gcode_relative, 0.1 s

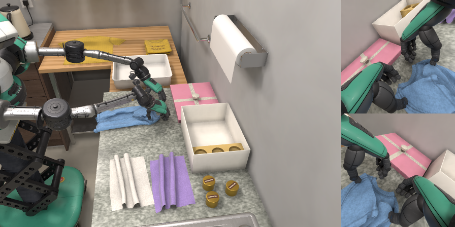R 717 -34 35, -14 19 -97, 95 30 -8, 50, tips 15 14 124, 21 79 125, 4 79 125, -13 80 122, -27 82 109. L 715 66 34, -10 -15 -98, -91 40 3, 48, tips 15 -15 124, 21 -78 125, 4 -79 125, -12 -79 122, -28 -81 109. Base. Camera 655 -1043 890, 10 76 -64, 99 -13 0

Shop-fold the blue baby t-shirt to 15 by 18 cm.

T1 G91 G1 X0.1 Y-0.2 Z-3.8 A0.0 B0.0 C0.0 S50.4
T2 G91 G1 X0.0 Y0.0 Z-4.2
